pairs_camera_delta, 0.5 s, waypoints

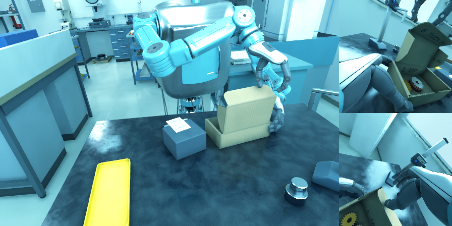R 323 -89 649, 10 90 42, 65 26 -71, 51, tips 15 14 124, 21 80 125, 4 80 125. L 351 27 799, -84 55 -2, -30 -44 85, 96, tips 15 19 119, 22 -113 119, 4 -112 122. Base. Camera 477, -8 -87 -48

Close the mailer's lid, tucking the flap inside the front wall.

R: position x=-15 y=+11 z=+71 rotation rx=-2.5 ry=+0.6 rz=-0.6 grip=+1 thumb thumb_x=+0 thumb_y=-1 thumb_z=+0 index index_x=-1 index_y=+1 index_z=+0 middle middle_x=+0 middle_y=+0 middle_z=+0 | L: position x=+0 y=+0 z=+0 rotation rx=+0.1 ry=+0.2 rz=+0.1 thumb thumb_x=+0 thumb_y=-20 thumb_z=+5 index index_x=+0 index_y=+12 index_z=+5 middle middle_x=-1 middle_y=+13 middle_z=+3 | base forward=+0 left=+0 turn_left=+0.0
